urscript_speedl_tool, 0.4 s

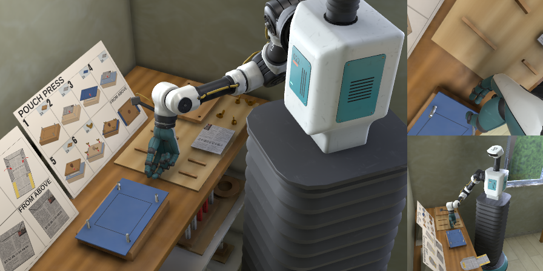R -168 1153 1244, -35 49 -80, 25 87 42, 22, tips 15 28 124, 24 65 125, 6 65 125, -10 40 66, -21 39 59. Base. Camera 2001, -1 63 77, 100 1 0

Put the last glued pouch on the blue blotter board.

speedl(in_tool([-0.004, -0.068, -0.056, -0.37, 0.02, -0.01]), a=5)
rq_move(195)
set_thumb([0.000, 0.000, 0.000])
set_index([0.000, 0.000, 0.000])
set_middle([0.000, 0.000, 0.000])
set_ring([0.000, 0.000, 0.000])
set_little([0.000, 0.000, 0.000])
set_base([0.000, 0.000, 0.000])
